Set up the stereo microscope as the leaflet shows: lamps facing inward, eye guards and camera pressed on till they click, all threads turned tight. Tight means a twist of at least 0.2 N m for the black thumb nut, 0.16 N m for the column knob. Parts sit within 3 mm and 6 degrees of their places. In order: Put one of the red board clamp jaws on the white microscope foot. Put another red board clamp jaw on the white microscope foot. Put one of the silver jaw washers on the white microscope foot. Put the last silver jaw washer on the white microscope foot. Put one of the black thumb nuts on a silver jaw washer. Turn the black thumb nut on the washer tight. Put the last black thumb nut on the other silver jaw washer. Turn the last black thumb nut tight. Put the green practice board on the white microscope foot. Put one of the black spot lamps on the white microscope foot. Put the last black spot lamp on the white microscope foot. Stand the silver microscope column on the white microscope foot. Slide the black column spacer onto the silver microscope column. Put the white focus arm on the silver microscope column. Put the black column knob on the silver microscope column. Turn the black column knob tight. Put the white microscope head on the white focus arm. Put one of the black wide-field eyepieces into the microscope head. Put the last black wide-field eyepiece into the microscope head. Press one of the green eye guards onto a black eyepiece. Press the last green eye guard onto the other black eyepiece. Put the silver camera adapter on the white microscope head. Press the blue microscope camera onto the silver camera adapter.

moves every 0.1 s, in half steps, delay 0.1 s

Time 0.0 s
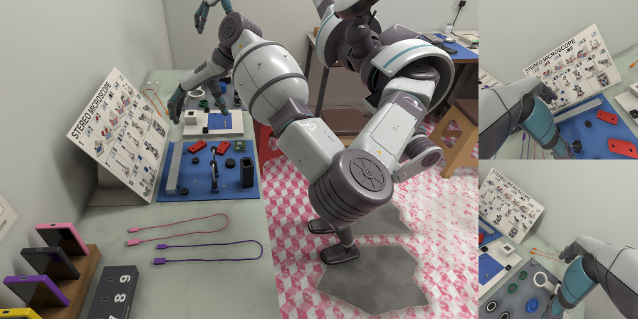C540 R472587566500600500401500483119t521486652i530630654m506630655e578545655 L467609436500600500599500517119t522514652i530370654m506370654e546594346

hold
R500498500 L500496500
R500490500e500490500 L500490500e496508505
R503480501e503480501 L500480500e492510510
R503470501e504470500 L500470500e493500512
R502462499e503462498 L502462499e495490510
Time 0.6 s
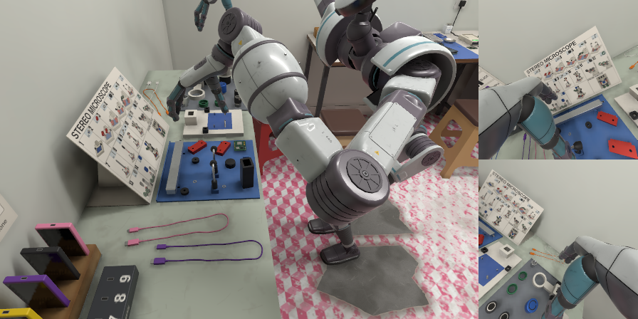C540 R473584566500600500402500483119t521486652i530630654m506630655e578543655 L467606436500600500599500517119t522514652i530370654m506370654e546595347

R500454500e505454497 L503454501e494484513
R500448500e507450496 L501448502e493480514
R500452500e505454497 L500452500498500501500e494478513
R500458500e506458498 L500458500e498476508
R500464500e504460500 L500464500e500474507
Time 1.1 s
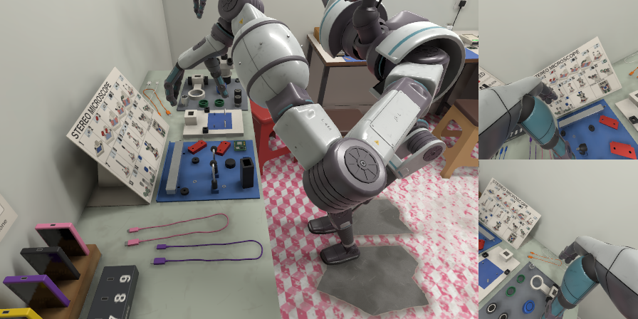C540 R473571566500600500402500483119t521486652i530630654m506630655e579531653 L468593436500600500599500517119t522514652i530370654m506370654e544591350

R500462500e504458500 L498462501e500472507
R500458500499500503500e506456498 L498458501e500470507
R500458500e506454498 L500458500e502468506
R500456500e505452497 L502458499e503468505
R500454500e505452497 L500454500e502466506
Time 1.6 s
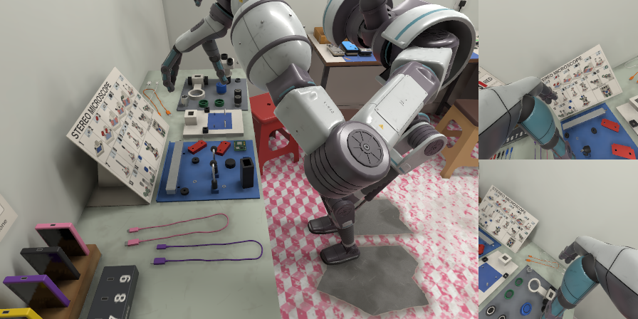C540 R473559566499600500402499483119t521486652i530630654m506630655e581516653 L467581436500600500599500517119t522514652i530370654m506370654e544581352

R500456500e503454498 L500456500e502468506
R501456502e505452497 L500454500e502466506
R501458502e505452497 L500456500e503466505
R500458500e505452497 L501460502501500502500e506466506
R500460500e503452498 L500460500e506466506
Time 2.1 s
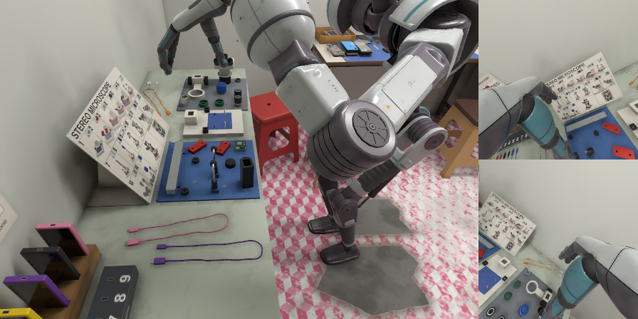C540 R473547567499600500402499483119t521486652i530630654m506630655e582504652 L467569436499600500599501517119t522514652i530370654m506370654e544572354

R502456499e506450498 L500456500e506462506
R502454499e508446497 L500452500e505458508
R501454502e508444497 L501456502e507460507
R501456502e508444497 L503456501e510460508
R500456500e510442496 L502456499498500501500e510458508
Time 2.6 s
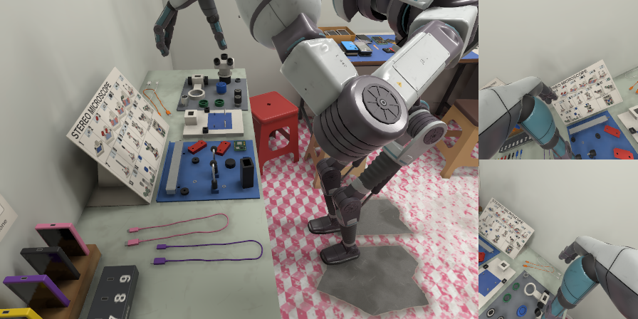C540 R473536567499600500402499483119t521486652i530630654m506630655e583492651 L468559436499600500599501517119t522514652i530370654m506370654e546564356

R500456500e508442495 L500456500e511460510
R500458500e510442496 L500460500e513460509
R500460500e510440494 L500462500e515462509
R500462500e510440494 L500462500e515464512
R500466500e509442492 L500466500e518468513
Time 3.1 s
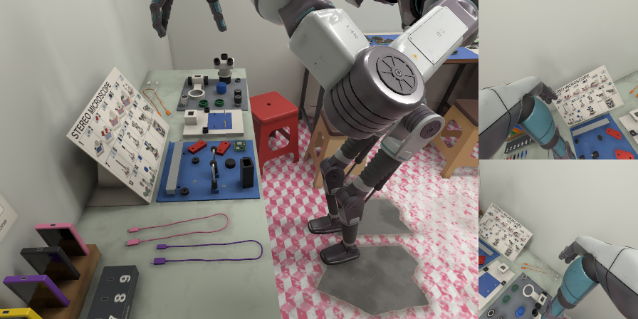C540 R473525567499600500402499483119t521486652i530630654m506630655e585476649 L468547436498600499599502517119t522514652i530370654m506370654e549553358

R497474499e506442491 L499476498502500499500e520472513
R497488499500500500500e502452492 L497490499501500497500e520484513
R494498499 L497502499e510500512
R496506500499500498500 L497510499e501512509
R498506501 L497508499
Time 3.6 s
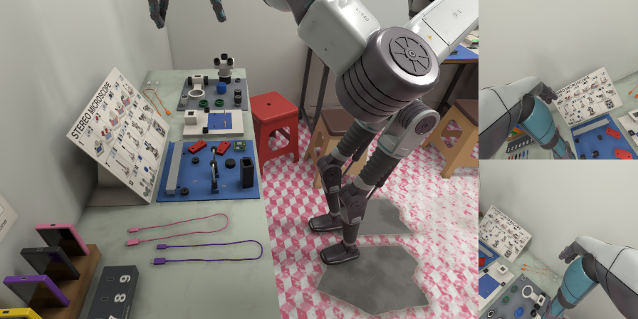C540 R473522566499600500402499483119t521486652i530630654m506630655e586463647 L468544436500600500599500517119t522514652i530370654m506370654e553547362

L498492501500500500500
R502492499501500502500
hold
B498502503
B493508512
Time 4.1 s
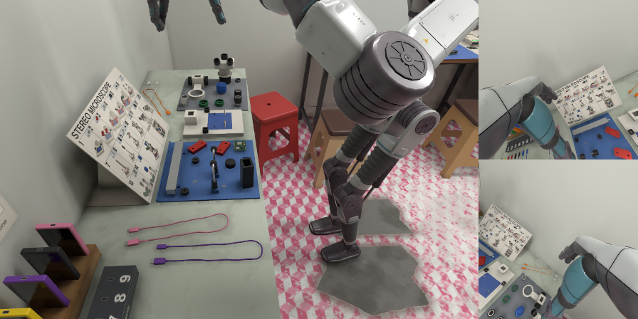C540 R472522566500600500402500483119t521486652i530630654m506630655e585463647 L467545436501600500599499517119t522514652i530370654m506370654e553549362

B485516525
B478523537
B474526542
B475525539
B481520531
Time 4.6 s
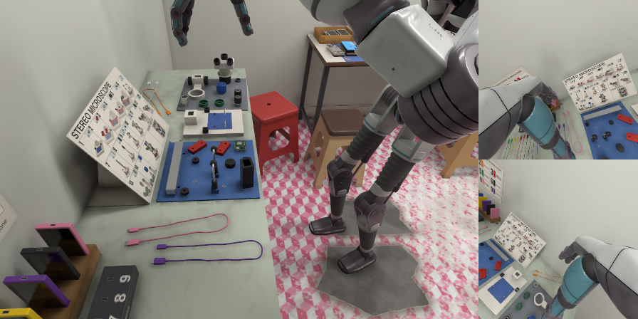C540 R477522539500600500404500472119t521486652i530630654m506630655e581463635 L487545410501600500596499528119t522514652i530370654m506370654e576549348

B489511518
hold
hold
hold
hold
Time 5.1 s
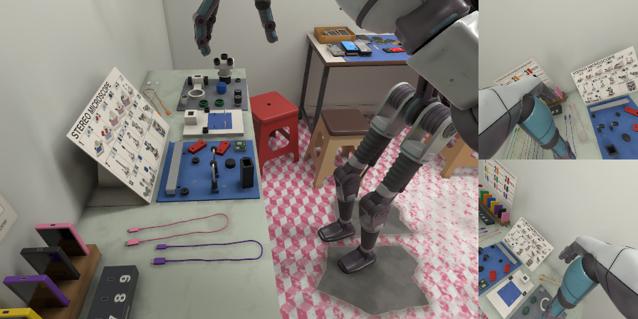C540 R479522531500600500405500467119t521486652i530630654m506630655e579463627 L495545401501600500595499532119t522514652i530370654m506370654e592549340

hold
R510492494
L502498499
hold
hold
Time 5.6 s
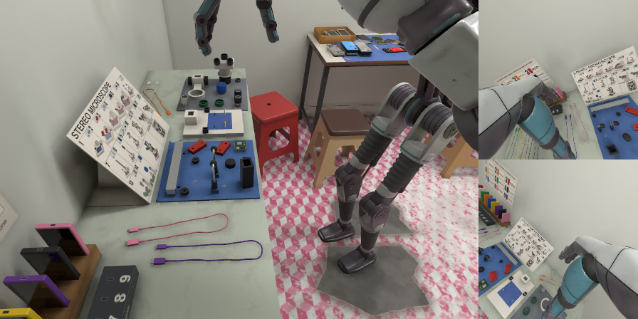C540 R481521529499600500405500467119t521486652i530630654m506630655e579463627 L496544400500600500595500532119t522514652i530370654m506370654e592549341

hold
R502498499 L502500499
Li499500500m500508500
Li496500500m500539493
Li494500499m501567467
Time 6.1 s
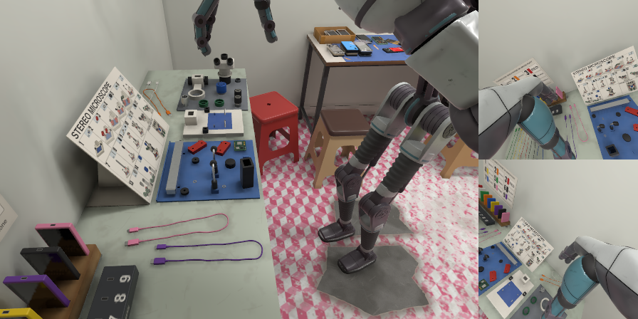C540 R480522530500600500405500467119t521486652i530630654m506630655e579463627 L496544400501600500595499532116t522514652i528371654m506385654e592549341

R498502501 L498500501i493500499m502561446
Li497499500m499533453
Lm501510472
Li499500500
Lm501500495
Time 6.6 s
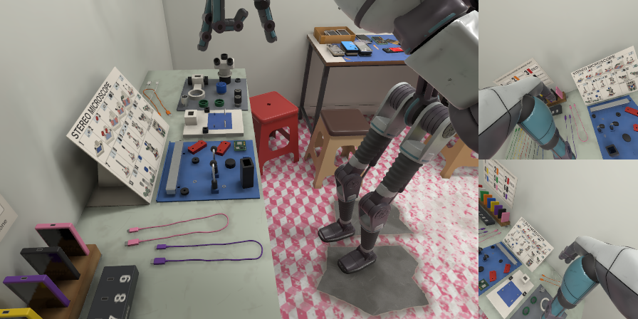C540 R480522530500600500405500467119t521486652i530630654m506630655e579463627 L495544401501600500595499532085t522514652i523371653m508446595e592549341

R498502501 L498502504t500498500i499502500
R488518515499496503500 L487518518497506499500t500495501i499505501
R474540531497490507500 L477538534494514499500t500492501i499508501
R464566544495486510500 L467560549492520498500t500491501i500509501
R460584549493486512500 L463574557489522498500t500490501i500510501
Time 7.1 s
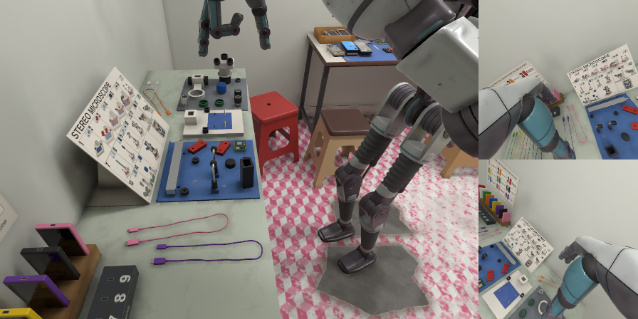C540 R477527533497600499407496463119t521486652i530630654m506630655e579468630 L493550405501600497597499526075t522507653i521378654m509445593e590550342

R462592548493484512500 L462584560489524498500t500490500i500510500
R462592545494484513500 L465586556490524499500t500489500i500511500
R466592543494484513500 L467588552491524501500t500489500i500511498e486532523
R466590540493484512500 L469584548491522501500t500491497i500510492
R472576534495488510500 L475570542494520502500t500490490i501510487
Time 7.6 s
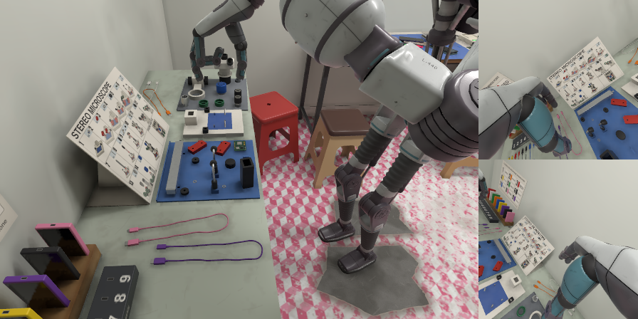C540 R466552546487599492415484450119t521486652i530630654m506630655e578498643 L483572419501599487600499504049t522491653i522396653m509445593e584559350

R478558528495492508500 L478556533497516502500t502490485i503509484
R482548521497492507500 L483544525497512502500t502491484i502504492
R482548521497492507500e502638503 L486546526496512500500i501504494
R476566529495490508500 L478564536494516502500t500495494i499499500
R468590539494486509500 L469582548492522503500t500493497i500503500m500500498
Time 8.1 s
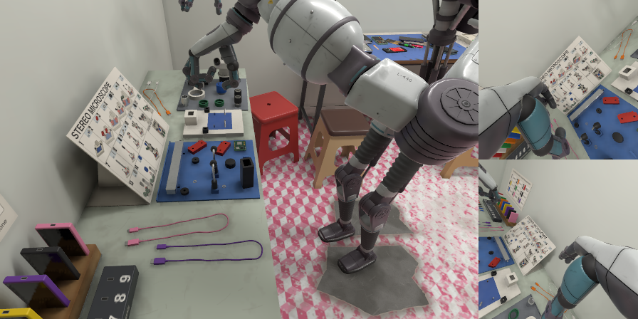C540 R460567552481597486421476444119t521486652i530630654m506630655e579530647 L478587428499598482600499491029t524476635i524408636m509445593e581565355

R462598545492484510500 L466592555489524502500t500501500i500500499m499500500e484530531
R464596544490484511500 L467590552490524504500t500503502i500500499m500500501e484526531
R468598542490486511500 L468588551490524504500t500496499i501506497m500500499
R468596539492486510500 L470590550492524505500t500501499i500500499m501500500
R472586534494486509500e502606458 L470590550492526505500t500497499i500503499
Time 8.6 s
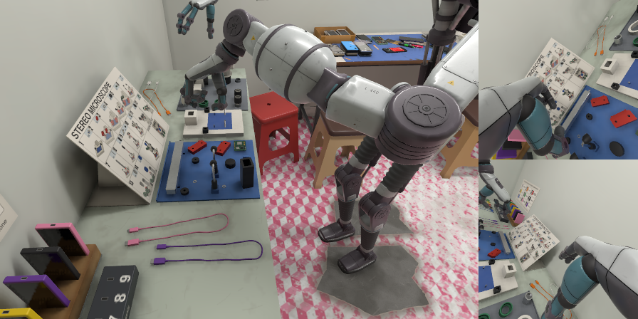C540 R450595565474593475433464435119t521486652i530630654m506630655e583567641 L468613443492596473595499468023t524472633i525412635m509445592e576574366

R475574528493488507500 L470592550492526505500t500502500i500498500m500500501
R481558519494492506500 L469592548490524506500e489528538
R489538512498494504500 L469590548493524507500e488524541
R495524508 L472588549493524507500e489526543
R499516506500498500500 L475592547493524507500e491532541
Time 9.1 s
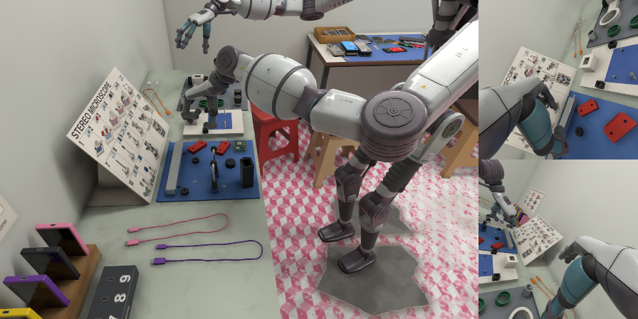C540 R446608569473591468441458431119t521486652i530630654m506630655e582582633 L460634454482593469586499449026t524474633i525410635m509445593e573580375

R499506503498500501500 L475584539493522507500e493528538
L480572532495520508500e494522532
L485552521497514507500
L491538515498510504500
L495526508499506503500
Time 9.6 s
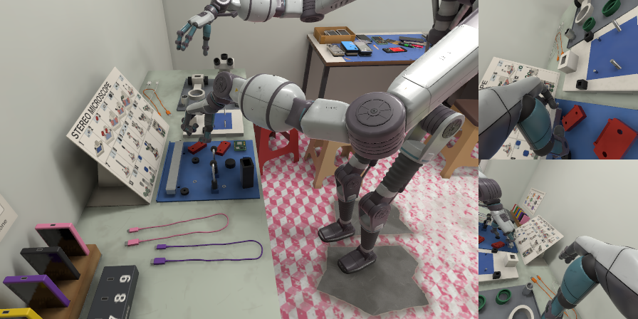C540 R446609570472591468441457432119t521486652i530630654m506630655e582584632 L454653463473590467576500436026t524474633i525410635m509445593e570586385

L498514504501504502500
L498506501
hold
hold
hold
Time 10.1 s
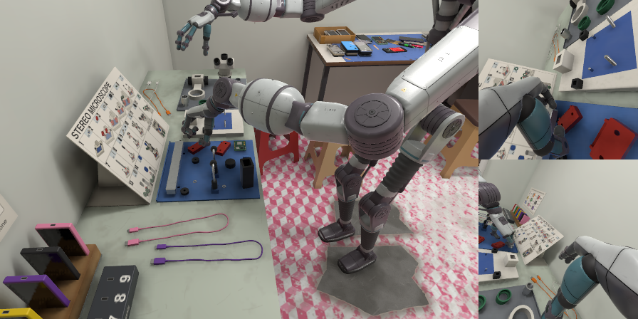C540 R446609570472591468441458432119t521486652i530630654m506630655e582584632 L454656464471590468575500434026t524474633i525410635m509445593e571588386

L504516500
L506534498
L505544497
L499536498
L500524500
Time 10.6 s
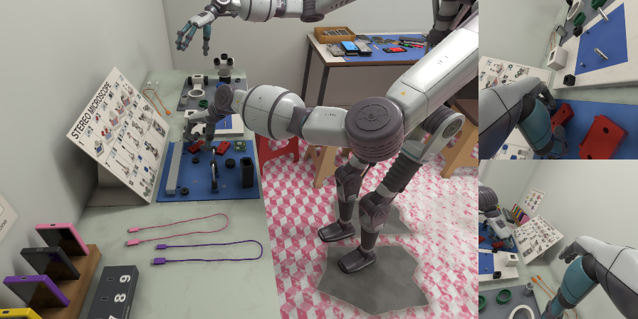C540 R446609570472591468441458432119t521486652i530630654m506630655e582584632 L455663463471590468575500434026t524474633i525410635m509445593e572591387

hold
Li500499501
hold
Lt500499500i500501501
Lt500495500i500504501
hold
Lt500496500i500505500
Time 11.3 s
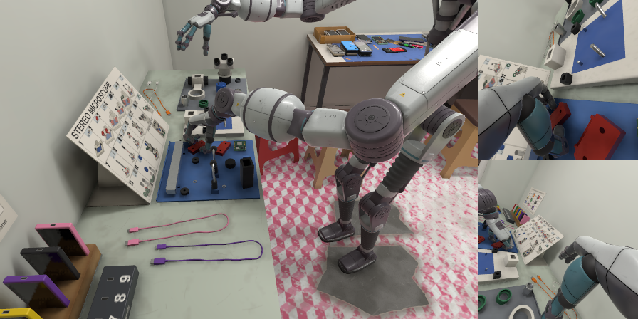C540 R446609570472591468441458432119t521486652i530630654m506630655e582584632 L454664464471590468575501434023t524471633i525411635m509445593e572592388

Lt500501500i501505500
Lt500503500
Li501505500
Li500505500
hold
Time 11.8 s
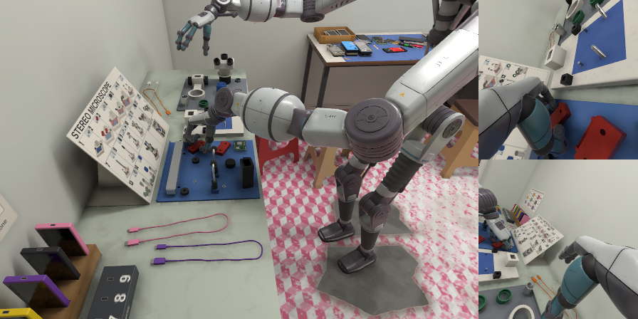C540 R446609570472591468441458432119t521486652i530630654m506630655e582584632 L454664464471590468575501434022t524472633i525414635m509445593e572592388

Li501505500
Li501506500
Li500501499
Lt501497499i501503498m500500499
Lt501493498i501506497m500501496
Lt501492498i502509497
Li501508498m500500496
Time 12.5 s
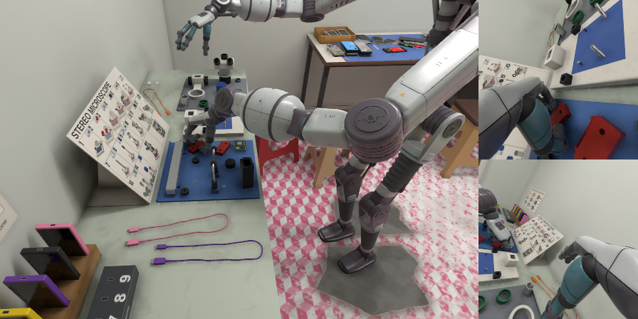C540 R446609570472591468441458432119t521486652i530630654m506630655e582584632 L454664464471590468575501434018t524470632i526416634m509446590e572592388

L501502497t500494499i501508498m500500496
L501496497t500493499m500500496
L501486497497502499500m500500496
L501468502500510500500t500495499i501508498m500500496
L504454507500518500500t500498499i501505499m500500496
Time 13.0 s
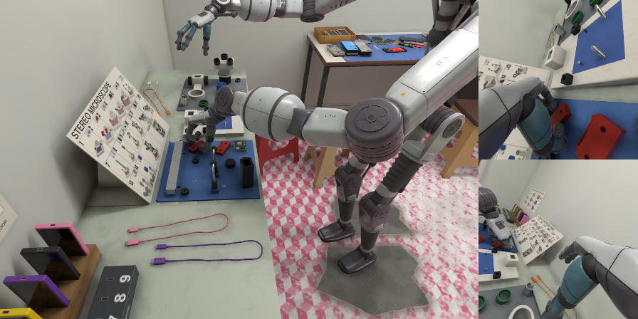C540 R446609570472591468441457432119t521486652i530630654m506630655e582584632 L455662464470590468574500433017t525468633i526417635m509446584e572591388

L515448519500528500500m500500496e490456469
L524448534502534499500t500496499i501504499m500499497e487452468
L529454546502536499500t500495499i500504499
L533464552501538497500t499500501i499499501m500500513
L537474557501538497500t500499501i500501502
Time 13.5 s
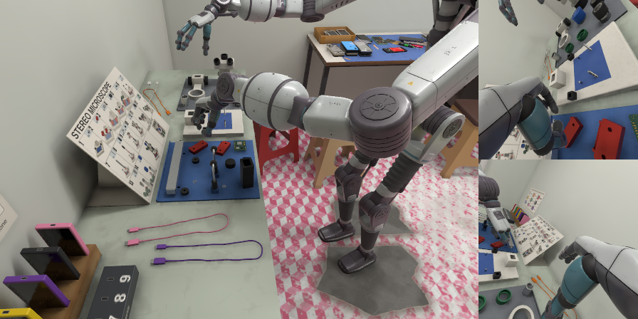C540 R446609569472591468441457432119t521486652i530630654m506630655e582584632 L460649472462590478552501415008t525463632i527424633m509445580e570582380

L533482552501532497500t500497501i500503502
L519494530502518499500
L505498508t500495500i501505500
Lt500496500i501505500
Lt500496500i501505500
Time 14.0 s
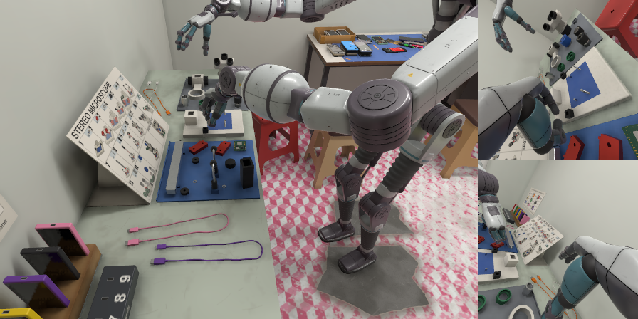C540 R446609570472591468441457432119t521486652i530630654m506630655e582584632 L465646481459590485536501407001t525459633i527429636m509446593e567577380

L500500500500500500500t499497500i500505500
Lt499496500i500504500
Lt500496500i500503500
Lt500496500
Ri498500500m500484500 Lt500496500
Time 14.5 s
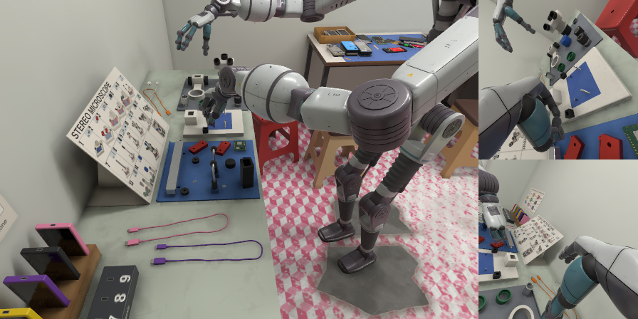C540 R446609570472591468441457432119t521486652i530630654m506630655e582584632 L465646481459590485536501407000t524453633i528434636m509446593e567577380

Ri495500500m500452488 Lt500495500
Ri493500499m502432459 Lt500499499i500502499
Ri494500499m503446442 Lt501497498i501505498m500500498
Rm503475454 Lt501495496i501507496m500501496
Lt501494497
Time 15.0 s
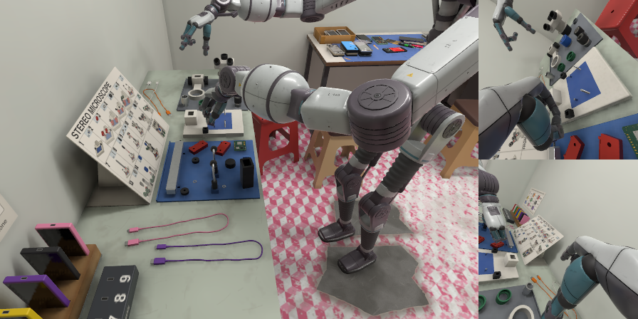C540 R446609570472591468441457432086t521486652i522629653m508557605e582584632 L465646481459590485536501407000t524451633i528435636m509446591e567577380

Rm500499494 Lm500500496
Li501505497m500500496
Lt501496498i501504498m500500496
Lt500500499i500500499m500500496
Lm500500496
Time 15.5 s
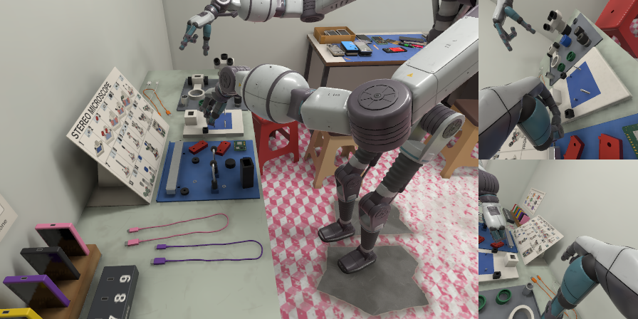C540 R446609570472591468441458432085t521486652i522629653m508554593e582584632 L465646481459590485536501407000t524451633i528436635m509446585e567577380

Lm500499498
Lm500499501
hold
R501500494t500502501i500491502 L503498498500498500500m500500502
R502498470504502500500t500505501i500487502 L512486485503492498500
R507500441510504501500t500508501i500486501 L526474469510484496500m500500501
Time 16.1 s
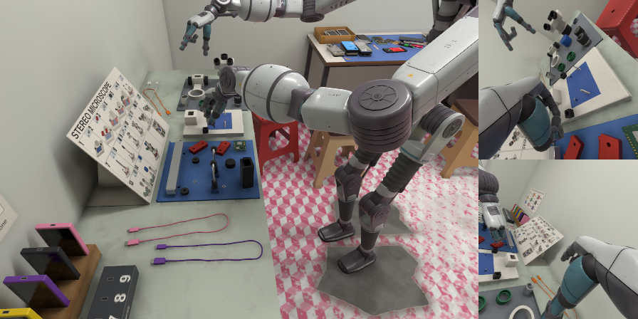C540 R446609567472591469440458432080t522488652i522621654m508554593e582583632 L466645480460590485538501408000t524452632i528435635m509445584e568577378

R511508413515504502500t500511501i500489500 L545466448516478495500m500500501
R514522396517506504500t500512501i500495500 L560468433517474494500
R514528389517506504500i500495500 L565470427518470495500
R513532390518506503500t500505498 L566474429518470495500
R512536393518504503500t500501499 L568480428518470495500e589522431
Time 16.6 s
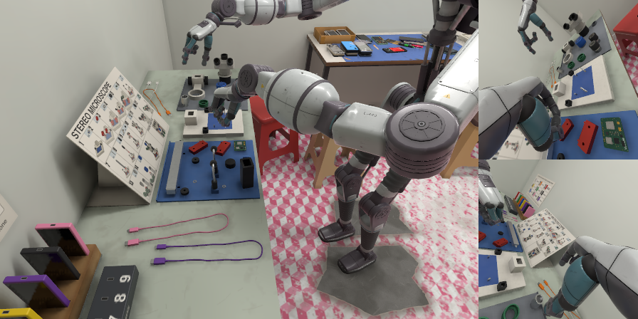C540 R448614545470594483438467429059t522502654i522609654m508554593e577581631 L479637465466594490557512419000t524452632i528435635m509445585e582581364

R510536394518504503500t500503499 L567480426519470497500e593518434
R512538393519504504500t500502500i500498500 L569480425519472500500
R512536393519504504500t500504500i499500500 L570482424519472500500i500502500
R512536393519504504500 L570482424519472500500
R510540394518504503500i500501500 L571486426518472503500
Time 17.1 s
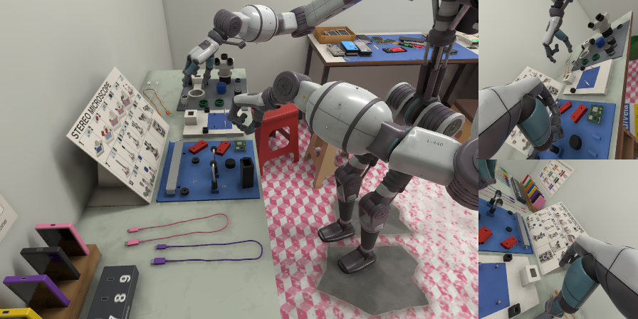C540 R451625514467594502435479427054t522507653i521608654m508554593e566599611 L499631444469595499578525442000t524452632i528435635m509445585e613587344

R511542395518504503500 L571488426518472505500
R511544395519504504500 L571490426518472505500t501498500e618498458
R513544394519502504500 L571490426518474505500
R513546394519502504500 L570494427516474506500
R513550397521502503500 L562498434514478507500
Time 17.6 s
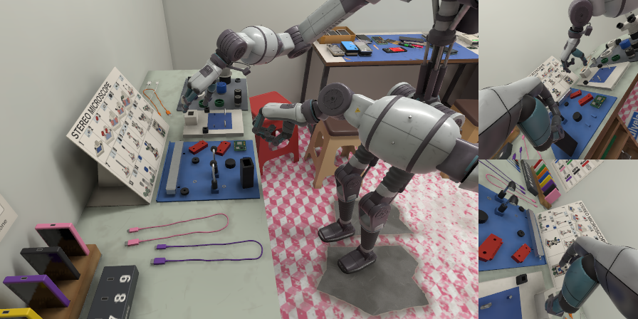C540 R454635490465592517434488426053t522508653i522608654m508554593e559610591 L516628427465593506587535466000t524452633i528435636m509445585e638587335

R512550400520502501500 L553502445512482507500
R509546414517502504500 L539508461508486505500
R508544431514500503500 L526514474507490503500
R507538451511500502500 L515512486504494502500
R503528467507500500500 L509506492501496502500
